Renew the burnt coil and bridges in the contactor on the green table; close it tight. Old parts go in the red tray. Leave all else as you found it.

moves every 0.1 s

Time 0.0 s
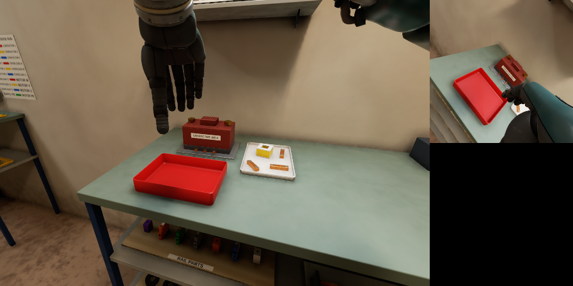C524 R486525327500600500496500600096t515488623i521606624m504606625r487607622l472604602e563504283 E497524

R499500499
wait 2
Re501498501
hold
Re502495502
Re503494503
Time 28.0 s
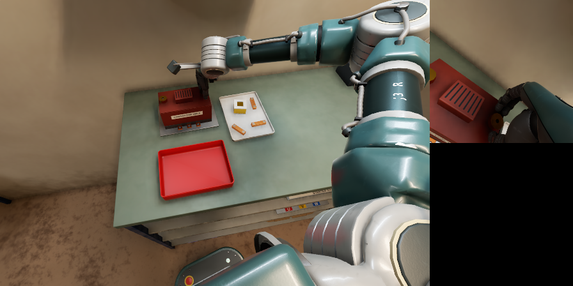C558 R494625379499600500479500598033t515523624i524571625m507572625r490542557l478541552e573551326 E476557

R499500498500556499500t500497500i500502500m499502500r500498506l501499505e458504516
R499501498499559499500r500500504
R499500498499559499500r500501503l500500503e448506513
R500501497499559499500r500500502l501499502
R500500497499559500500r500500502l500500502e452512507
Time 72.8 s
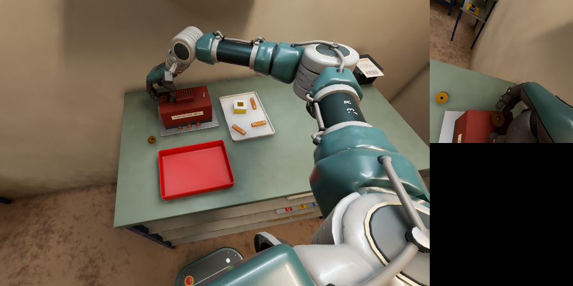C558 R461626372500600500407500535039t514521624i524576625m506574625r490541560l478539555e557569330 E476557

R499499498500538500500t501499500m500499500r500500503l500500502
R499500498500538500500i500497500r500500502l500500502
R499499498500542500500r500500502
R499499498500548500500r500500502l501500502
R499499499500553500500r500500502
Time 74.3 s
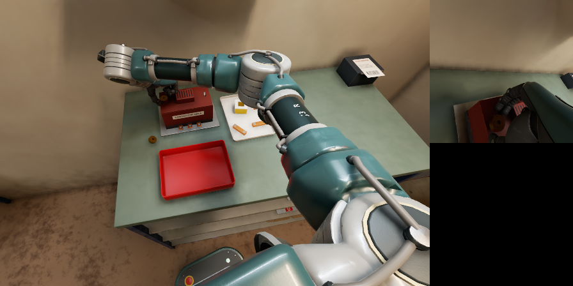C558 R461626372500600500556500583037t515521624i524572625m507573625r490541566l478540559e528574331 E476557

R501501497499500499500t500511500i500488500m499488500
R502502497t500501500i500499500m499500500
Rt500502499i499502499m500503499r500500499l500500499
R501501499t500507498i499500499m500502499r500500497l500500497
R501500499500487500500t500509497i499497499m500500499l501500497e512496502
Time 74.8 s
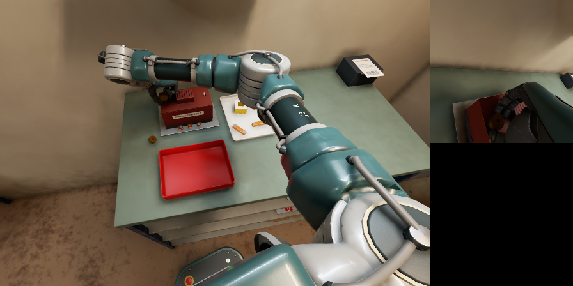C558 R462626372501600500556500583024t516527624i523566625m506564624r490541565l478540558e528574331 E476557

R501500500500465500500t500511497i500495499m500497499r500500497
R501499500500448501500i500495499r500500497l501501498e548491504
R501499499499441501500t500509498l501501498
R501499499499441501500i499495499m500499500r500500497l500500498
R499499498500442501500m500499500l500500498e540491497
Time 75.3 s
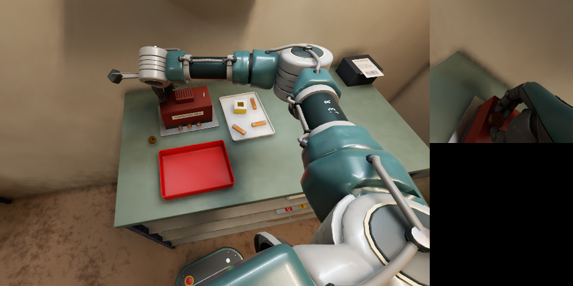C558 R461627372501600499474502596019t516531623i524566625m506562623r490541560l479540554e549571332 E476557

R499498498501446501500i499493498m500498500r500501497l500500498e531487497
R499498498500453501500i499492498l500501498
R499498497500458502500i499491498r500501498l500501498
R499498497500461502500t500505499m500497499r499501498
R499498497500461501500l500501499
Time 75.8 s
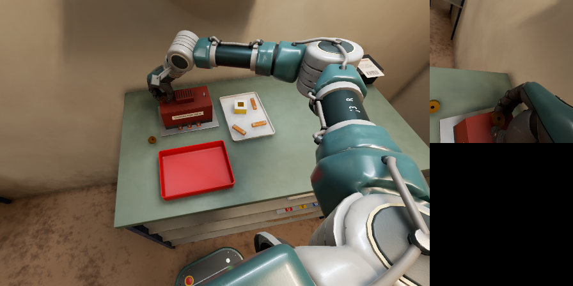C558 R461627371501600500411501545018t515532623i524567626m506563624r490542557l478541551e558568330 E476557

R499498496500461501500r499501499
R499498496500460501500r500501499
R500498496499455501500e468521501
R500498495499450501500t502506499
R500499495499448501500
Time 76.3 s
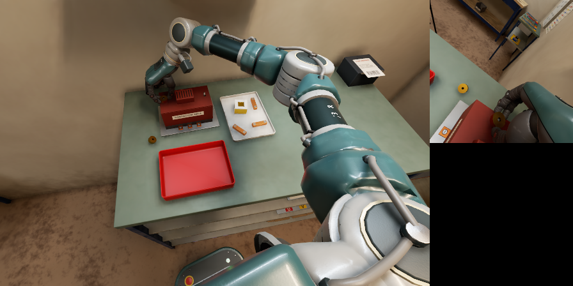C558 R461626371501600500405501470019t514531623i523566626m506564624r490543556l478542551e546575331 E476557

R500498495500449501500t504506499
R501498495500460501500i499493498m500496498
R501498495499480501500
R502498496499494500500
Rt504509497i500495498m500498499
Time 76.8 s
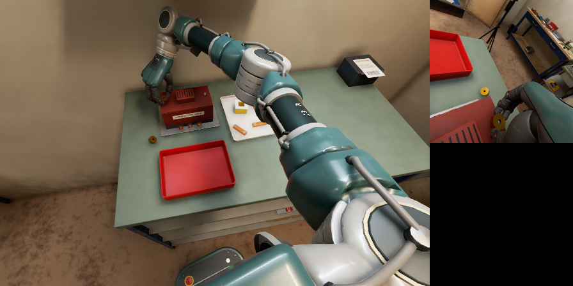C558 R461626371500600499434499425019t514529624i523564625m506563624r490543556l478542551e527573330 E476557

hold
Rt502505499i500498499m500498499
Rt500500501i499500500m500499500
R501499497501510500500t500499500i499501500m500501500
R501499498501528500500t501498500i500502500m500502500e537506503
R502499499500542500500t501498500i500503501m500502500
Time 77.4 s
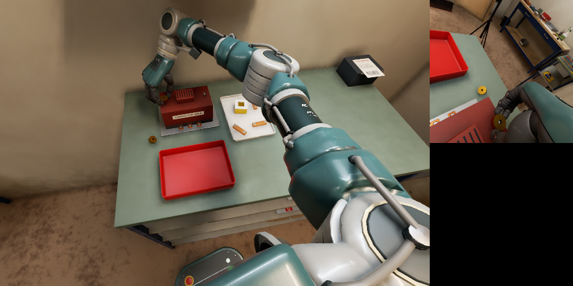C558 R462626371501600500422501438023t513527624i523565625m506565624r490543556l478542551e534574331 E476557

R501499499500548500500t501497500i500503500m500502500
R499500500500549500500t501493500i500506500m500506500r500499504l500499503
R499500500500547500500i501506500m500506500e537493497
R499500499500544501500t501496500i501505500m500506500r500498507l501498506
R499499498501540501500m500502500l500499503
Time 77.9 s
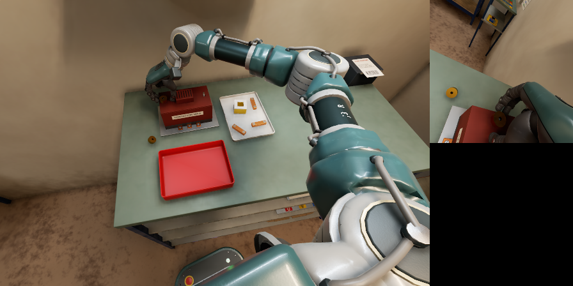C558 R461626371502600499402502517037t514521624i524573625m506574625r490541560l478541554e555573330 E476557

R499499498501539500500m500499500r500500504l500500503e510498498
R499499498500540500500r500500502l500500502
R499500498500541500500r500500502
R499500499500545500500
R499500499500550499500r500500502l501500501
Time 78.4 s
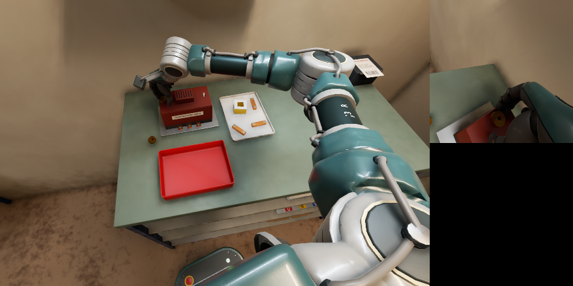C558 R461627371501600499433501574038t515520624i524574625m506573625r490541565l478540558e555573330 E476557

R500500499500554499500
R500500499500557499500e456506503
R499500499501559499500l500499501
R499499499501559498500
R500500498500546498500
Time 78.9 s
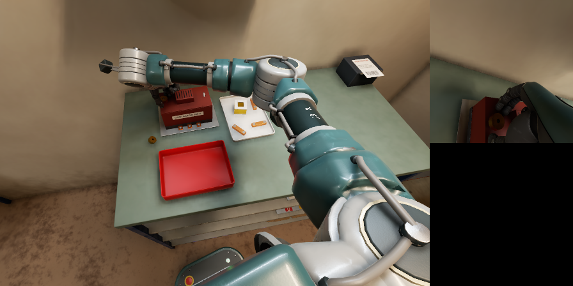C558 R461627372499600500527500596038t515520624i524574625m506573625r490541566l479539559e533578331 E476557

R500500497499524499500
hold
hold
hold
R502500498500500499500t500505500i500495500m499495500
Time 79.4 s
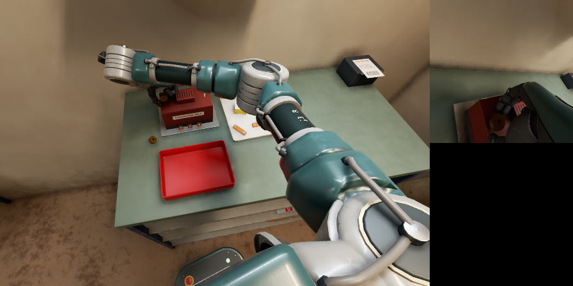C558 R461627371500600500555500583039t515520624i524574625m507574625r490541566l478539560e528579330 E476557

Rt500511500i500490500m499490500e500497501
Rt500512500i500489500m499488500
Rt500502500i500498500m499498500
R502500499t500502499m499502500r500500499l500500499
R501501499500496500500t500507497i499500499m500502499r500500497l501500497
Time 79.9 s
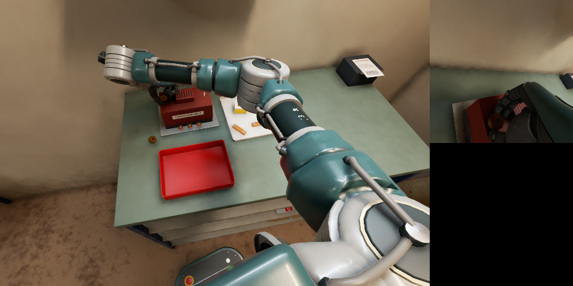C558 R462626372501600500555500583024t515527625i524566625m506565625r490541566l478539559e528577330 E476557

R501500500500477500500t501509497i499497499m500500499
R501500500499455500500r500500497l501501497e543494504
R502499500499443500500t500510498i500495499m500497499r500500497l501501497
R501498499500441501500e551491500
R500498499500442501500t499509498r500500497l500500498
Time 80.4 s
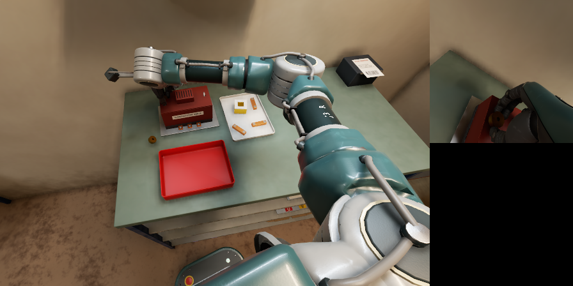C558 R462627372501600499484501599020t516530624i524566625m506563623r490541561l479540555e547575331 E476557

R500498498500443501500i499493498m500499500r500500497l500500498e536488497
R500498498500449501500i499492498m500498500l500500498
R500498498500455501500i498491498r500501497l500501498
R499498497500459501500i498490498
R499497497500460501500t501505499m500497499l500501499
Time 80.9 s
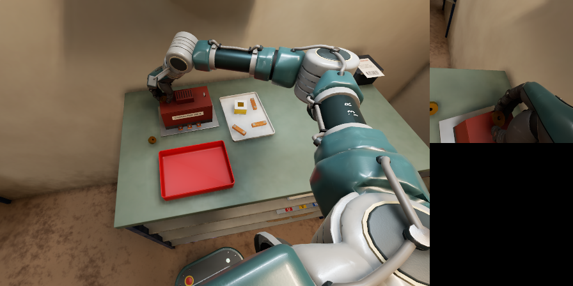C558 R462627371502600500413502550019t515532623i524568626m506564624r490541557l479541552e558571330 E476557

R500497497500460501500r499501499l500501499
R500498496500459501500m500496499
R500498496499456501500r500501499
R500498496499452501500m500495498r500501499
R500498495499450501500t503505499
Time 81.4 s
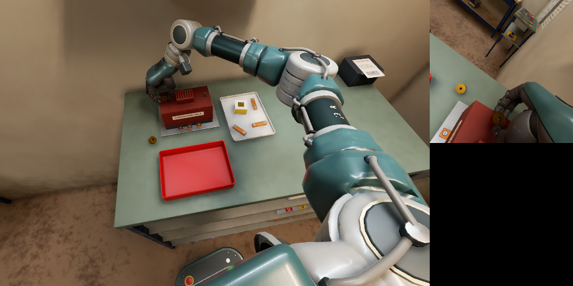C558 R462626371502600500401502485019t514532623i523567626m506565625r490542556l478542551e548575330 E476557

R500498495500449501500
R501497495500454501500i499492498
R501497494499472501500t505507498
Ri500494498
hold
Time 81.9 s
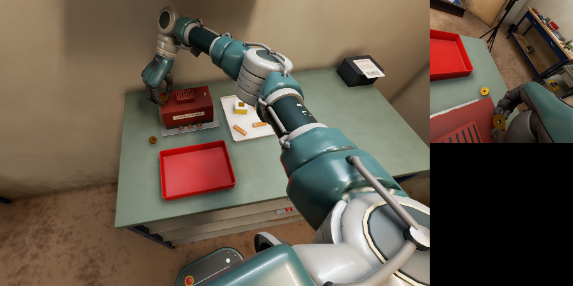C558 R462626371500600500434500425019t513529624i523564625m506563624r490543556l478542551e528573330 E476557

hold
R502498497500499499500t504507498i499498499m500498499
R502498497500502499500t501501500i499500500m500499500
R502499497500519500500t500499500i500501500m500501500
R502499497500538500500t500498500i500501500e550508502
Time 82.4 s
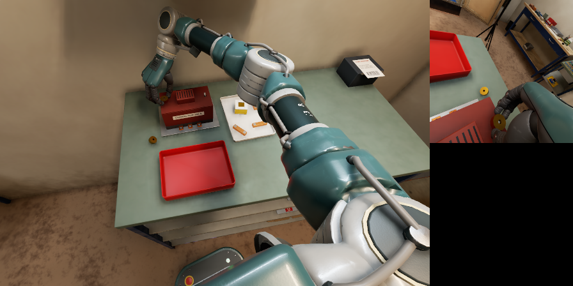C558 R462626371501600500431501428021t513529624i523565625m506564624r490543556l478542551e532574331 E476557

R502499498500548500500t500498500i500502500m500502500
R501499499500550500500t500497500i500503500m500501499
R499500501501549501500t501493500i500507500m500504499r500499502l500499501
R499500501501545501500m500504499r500497503l501497503e531492497
R500500500500541501500t502495500i500505500m500504500r500498506l501498505
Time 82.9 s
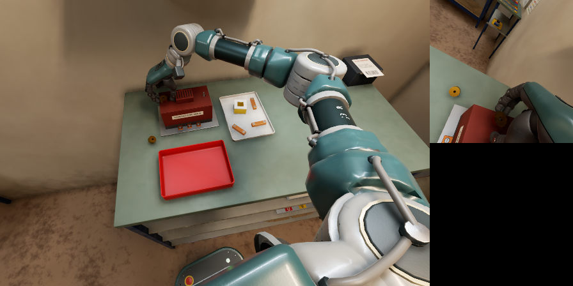C558 R462626371502600500401502511034t513523624i523571625m506572624r490541558l478540552e555574330 E476557

R499499498500539500500m500502501r500499504
R499499498500540500500m500500501r500500503l500500502e505499499
R498499498501541500500r500500502l500500502
R499500499501543500500r500500502
R499501499500548500500r500500502
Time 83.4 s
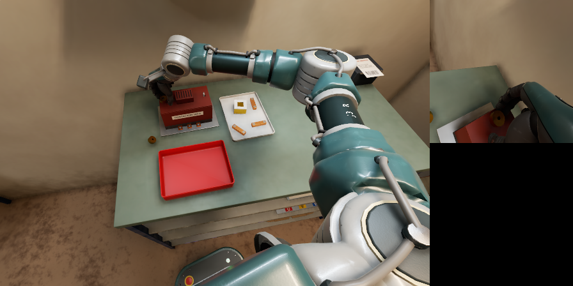C558 R461626371501600500434501575038t515520624i524573625m506573625r490540563l478539557e556573330 E476557

R500500499500552500500r500500502l500500502
R499500499500556499500r500500502e459506504
R499500499500558499500r500500502
R499499499501559498500l501500501
R500500498500554498500e447505496
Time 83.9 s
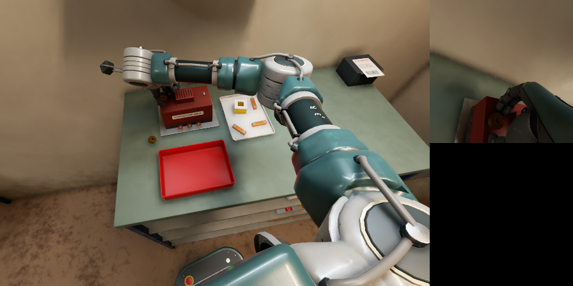C558 R462626372500600500529500596038t515520624i524574625m506573625r490540566l478539559e536577331 E476557

R500500497500533499500
R501499498500512499500
hold
R503500497499501499500m499498500
R502500497
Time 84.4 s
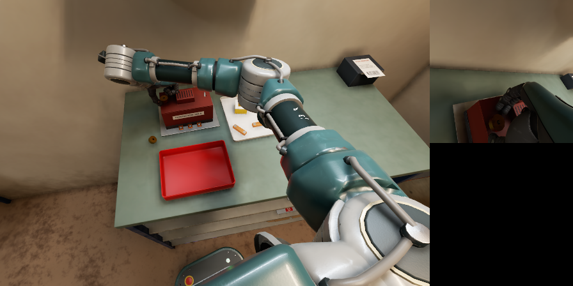C558 R462626372500600500555500583039t515520624i524574625m508575626r490540566l479539559e528577330 E476557

Rm498498499
Rt500502500i500498500m498495499
Rt500508501i500492501m498490500
Rt500511500i500489500m498488500
R501500496t500511500i500489500m498487500
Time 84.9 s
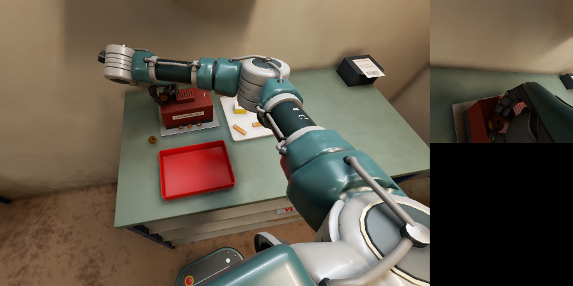C558 R462626371501600500555500583024t515526625i524565626m507565626r490540566l479539559e528577330 E476557

R501500497500501500500t500501499i500501499m499501499
Rt500503498i499501499m500504499r500500498l500500498
R500501499499494500500t500508497i499498498m500502498r500500497
R500500500499474500500i499498499l501500497
R501499500500453501500t500509498i500495499m500497499r500500497
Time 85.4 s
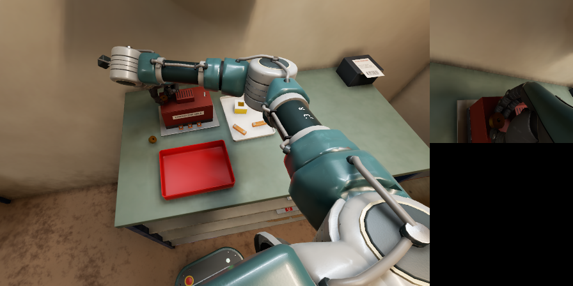C558 R462626372501600499534500594022t516528623i523566624m506565624r490540563l479539557e532577331 E476557

R502499499500443501500r500500497l501501498e552491503
R501499498500441501500m500498500l500500498
R499499498500441501500i499494499m500499500r500500497l500500498
R499499498500443501500m500499500l500500498e535489497
R499498497500450501500t500506499i499492498m500498500r500501497l500501498
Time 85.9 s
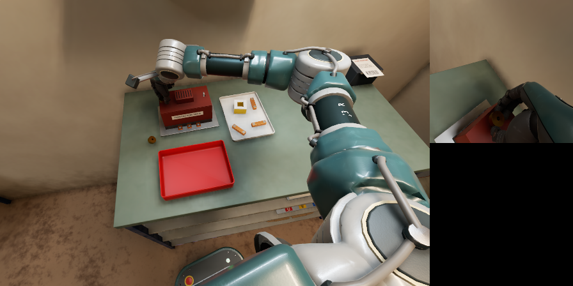C558 R461626371501600499437501577018t516532623i523567625m506563624r490540559l479540554e555572330 E476557

R499498497500457501500i499491498l500501498
R499498497500459501500t500505499r500501498
R499498496500460502500m500497499l500501499
R499498496500460502500t501505499r499501499l500501499
R499498495500459501500t502504499r499501499
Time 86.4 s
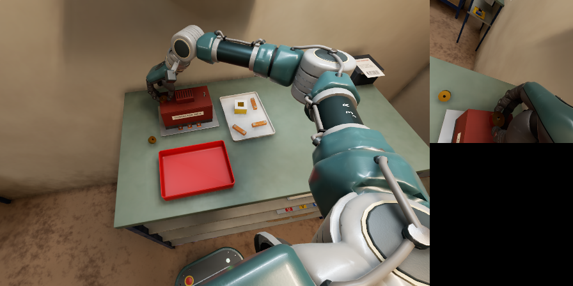C558 R461626371501600500401501515018t514532623i523567625m506564624r490541557l478541552e557572329 E476557

R499498495500456500500l500501499
R499498495499452500500r500501499
R500498494499449501500t503505499m500496498
R500498494499448501500r500501499
R500498494499455501500t504506498i499493498
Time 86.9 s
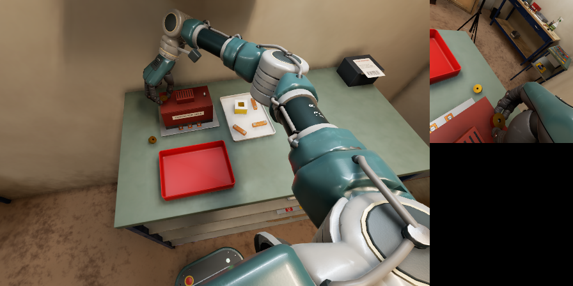C558 R461626371500600500424500435019t513530624i523565625m506563624r490542556l478542551e536574331 E476557

R501498494499475500500t505507498
R502498495500491500500i500495499m500498499
R502498496
hold
Rt503506499i500498499m500499500
Rt500501500i499500500
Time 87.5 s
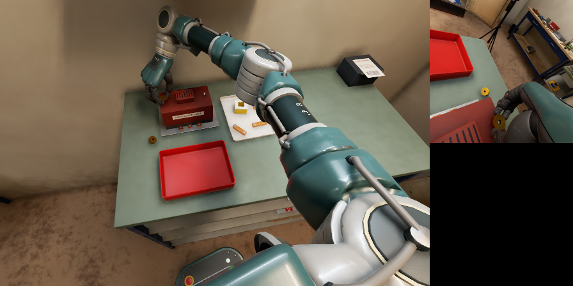C558 R461626371500600500434500425020t514529624i524563625m506563624r490543556l478542551e527573330 E476557

R501499497500507500500t500499500i499501500m500501500
R501499498500526500500t500498500i500502500e532505503
R501499498500542500500t501498500i500503500m500502500
R501499498499549500500t501497500i500503500m500502500
R500500499499550501500t501494500i500506500m500505500r500499502l500499502
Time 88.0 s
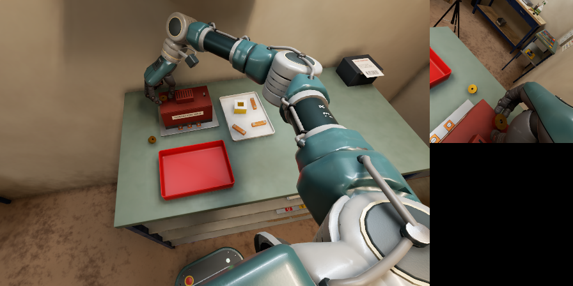C558 R461626371501600500409501458025t513526624i523566625m506567625r490543556l478542551e545575331 E476557

R499500500500548501500i500506500m501506500r500499504l500499503e538494497
R499500499500543500500t501496500m501506500r500497505l501498506
R499499498500540500500m501503500r500499506l500499503
R499500498500540500500e510498498
R499500498500540500500i501501500m500499500r500500504l500500502
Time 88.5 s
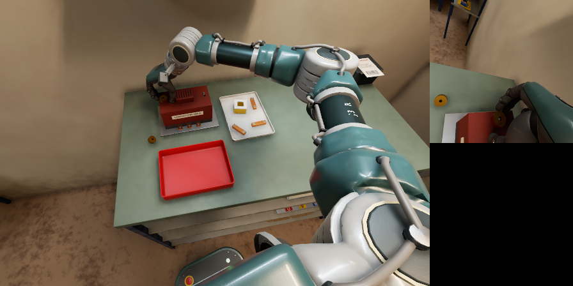C558 R461626371501600499410501543038t515521624i523573625m507574625r490540563l478540556e558572330 E476557

R499500498500541500500r500500502
R499500499501544500500r500500502
R499500499501549499500l500500502
R499500499500554499500r500500501
R499500499500557499500e457507503
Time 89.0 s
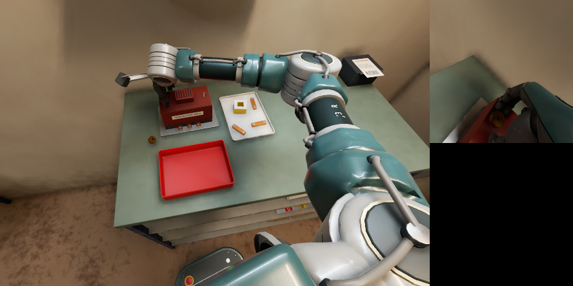C558 R461626371500600499473501596038t515520624i524573625m507574625r490540566l478540559e549575331 E476557

R500500499500559499500l501499501
R500499499500559499500
R500500498500549499500e452504496
R500501497500526498500
hold
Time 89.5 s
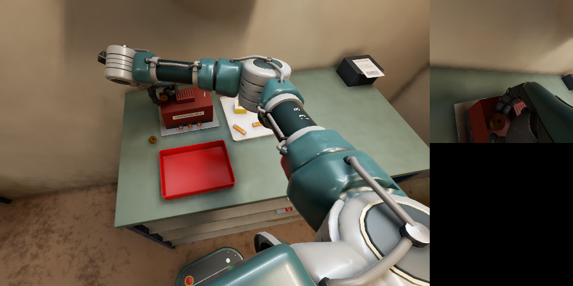C558 R461626371500600500555500583039t515520624i524573625m507575625r490540566l479539559e529577330 E476557

hold
R503499498499501500500t500501500i500499500m498498500
Rt500507500i500493500m498493500
Rt500511500i500489500m498488500
R503500498t500511500i500489500m499488500
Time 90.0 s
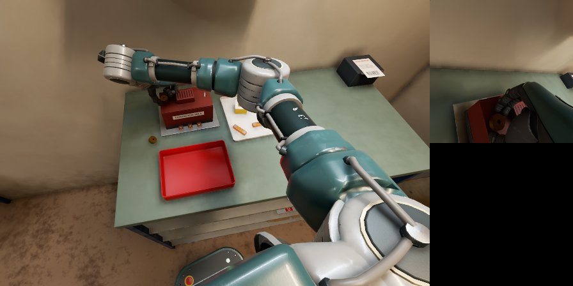C558 R462626371500600500556500583027t515526624i524568625m507568625r490540566l479539559e528577330 E476557

Rt501501500i499499500m499500500
R501500500499496500500t500504498i499500499m500502499r500500499l500500499
R500500500499476500500t500509497i499499499m500501499r500500497l501500497
R501500500500455501500i499497499
R501499499500443501500t500510498i500495499m500497499r500500497e551492503
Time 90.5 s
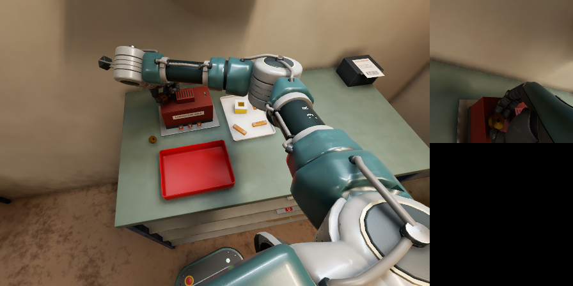C558 R462626372500600499536501593022t516528624i523565625m506565624r490540564l479539558e537577331 E476557

R501499499500441501500r500500497l500500498
R500499499500441501500i499494499l500500498
R500498498500443501500i499492498m500498500r500500497l500500498e536488497
R500498498501449501500i498491498r500500497l501501498
R500498498501456502500i499489498l500501498
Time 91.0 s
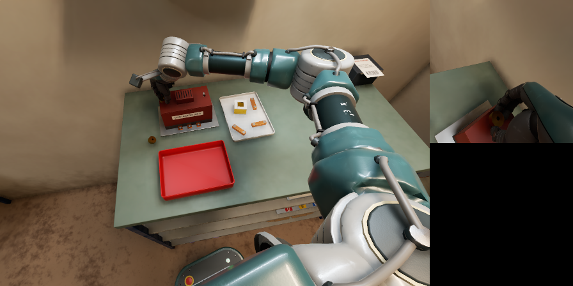C558 R462626371501600499438502579019t516532623i524567626m506563624r490540560l479539555e557571330 E476557

R500498497500459502500m500497499r500501497l500501498
R499498497500460501500i499489497l500501498
R499498497500460501500t502505499i498490497
R500498496500459501500i498489497r500501499l500501499
R500498496500456501500i498490497
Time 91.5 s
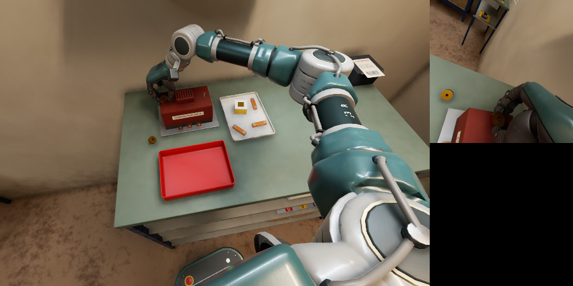C558 R462626371501600500401501510018t514532623i524567626m506564624r490541557l479541552e555573330 E476557

R500498496500452501500t503505499r499502499
R500498496500450501500m500495498
R501498495500448501500
R501498495499454501500
R501497495499473501500t504506498
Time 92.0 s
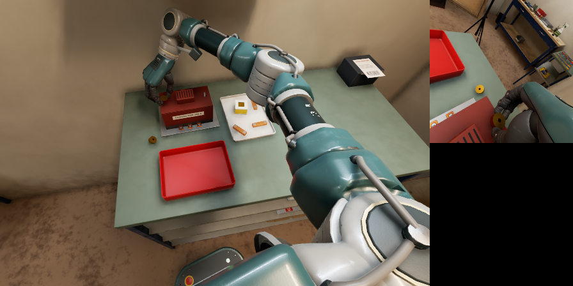C558 R461626371500600500428500431019t514531624i523565625m506563624r490543556l478542551e531573331 E476557

Rt505508498i500493498
R503498496500498500500
hold
Rt503506499i499497499m500498499
R502498497500499500500t501501500i499499500m500499500
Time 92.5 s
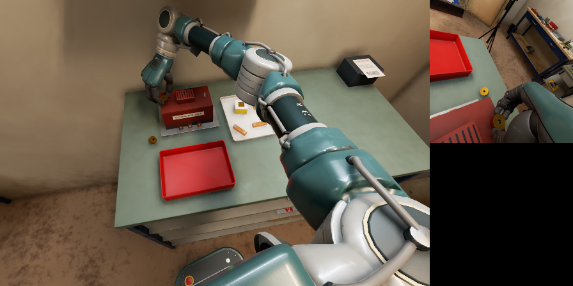C558 R461626371500600500434500425019t514529624i524564625m506563624r490543556l478542551e528573330 E476557

R502498497500505500500t500499500i500501500m500501500
R502499498500523500500t500498500i500501500m500501500e530505502
R502499499500541500500t500498500i500502500m500502500
R502499499500549500500t500498500i500503500m500502500
R500500499500550500500t501494500i500507500m500505499r500499502l500499501e547501497
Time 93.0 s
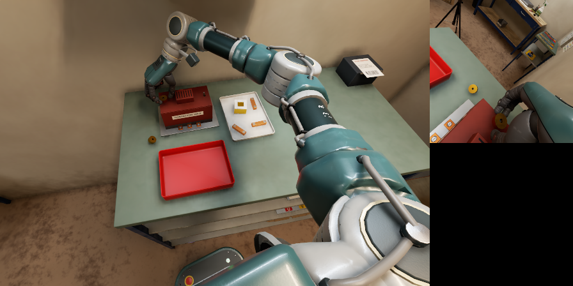C558 R462626371501600500406501465026t513527624i523567625m506569625r490543556l478542551e544575331 E476557

R499500500500548501500t501494500m500504499r501497503l500499504
R499500500500544501500i500505500m500504499r500498506l500499503
R499499499500540501500t501497500m500502500r500499504l501499505
R499499498500539500500m500500501r500500503l501499504
R499499498500540500500r500500502l501499504
